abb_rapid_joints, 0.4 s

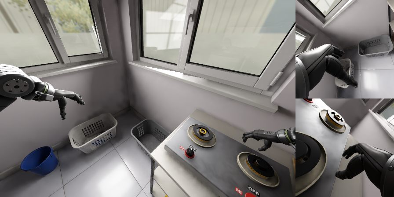R joints 73 65 -81 59 123 -63 -69, 557 -451 874, 1 2 -100, 63 77 2, 49, tips 13 8 105, 20 70 106, 6 70 105, -9 34 55, -18 33 50. L joints -67 79 95 124 88 -82 23, 387 416 1086, 0 0 -100, -100 0 0, 81, tips 13 10 103, 18 -89 104, 3 -90 105, -11 -90 102, -24 -88 86. Torso joints 681. Base. Camera 139 21 1370, 81 19 -56, 23 -97 0
T_ROB_R: MoveAbsJ [72.6,65.2,-81.0,59.1,123.5,-62.5,-69.1], vmax, fine, tool0;
T_ROB_R: g_MoveTo 49.4;
T_ROB_R: Set_thumb [12.6,8.4,104.5];
T_ROB_R: Set_index [20.0,70.3,105.5];
T_ROB_R: Set_middle [5.6,70.4,105.4];
T_ROB_R: Set_ring [-8.5,34.2,55.3];
T_ROB_R: Set_little [-17.6,33.3,50.2];
T_ROB_L: MoveAbsJ [-66.8,79.0,95.4,124.1,87.6,-81.7,23.5], vmax, fine, tool0;
T_ROB_L: g_MoveTo 80.6;
T_ROB_L: Set_thumb [12.6,10.4,103.3];
T_ROB_L: Set_index [17.7,-89.1,104.2];
T_ROB_L: Set_middle [3.3,-89.6,105.2];
T_ROB_L: Set_ring [-10.5,-90.1,102.1];
T_ROB_L: Set_little [-23.6,-87.9,85.7];
Set_torso [681.2];
Set_base [0.0,0.0,0.0];

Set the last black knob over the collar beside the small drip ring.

T_ROB_R: MoveAbsJ [72.5,65.3,-80.9,58.9,123.6,-62.8,-69.6], vmax, fine, tool0;
T_ROB_R: g_MoveTo 49.5;
T_ROB_R: Set_thumb [12.6,8.8,104.5];
T_ROB_R: Set_index [20.0,70.0,105.5];
T_ROB_R: Set_middle [5.5,70.6,105.4];
T_ROB_R: Set_ring [-8.5,34.1,54.7];
T_ROB_R: Set_little [-17.7,33.3,49.9];
T_ROB_L: MoveAbsJ [-66.7,79.0,95.5,124.5,87.7,-82.0,23.7], vmax, fine, tool0;
Set_base [-3.9,-6.0,-1.7];
